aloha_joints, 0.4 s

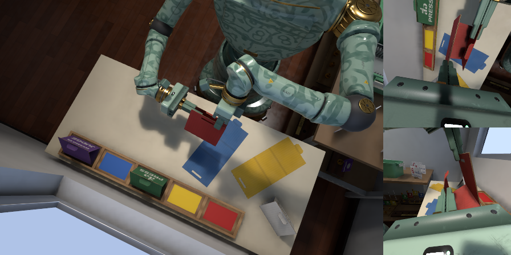R joints 31 24 -15 103 131 -79 119, 498 -73 159, 9 100 -1, 95 -8 32, 1. L joints 113 16 -86 105 109 -111 30, 528 1 237, 46 -4 -89, -88 8 -46, 1. Torso joints 226. Base. Camera 750 9 1062, -21 -9 -97, -41 91 0
[1.964, 0.273, -1.497, 1.838, 1.910, -1.942, 0.526, 0.01, 0.534, 0.420, -0.260, 1.793, 2.286, -1.385, 2.069, 0.01, 0.226, 0.000, 0.000, 0.000]

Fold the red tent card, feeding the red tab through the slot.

[1.969, 0.272, -1.501, 1.836, 1.918, -1.950, 0.523, 0.00, 0.575, 0.479, -0.305, 1.812, 2.311, -1.312, 2.282, 0.00, 0.226, 0.000, 0.000, 0.000]
